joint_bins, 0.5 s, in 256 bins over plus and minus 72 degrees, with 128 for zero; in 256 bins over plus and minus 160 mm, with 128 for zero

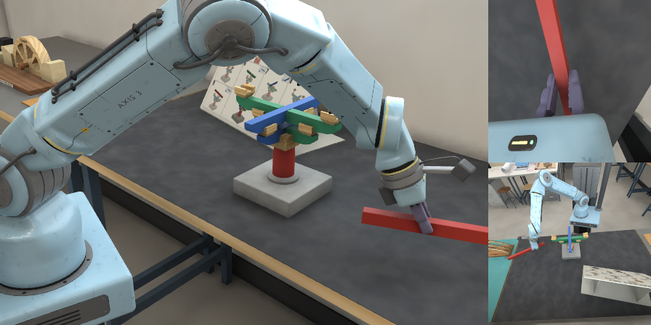R joints 48 48 36 94 116 -43 93, 624 -303 893, 32 -37 -87, -75 -66 0, 17. Torso joints 491. Base. Camera 14 -752 1352, 45 77 -45, 86 -50 0

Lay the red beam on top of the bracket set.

129 104 134 141 151 116 135 33 128 128 128 128
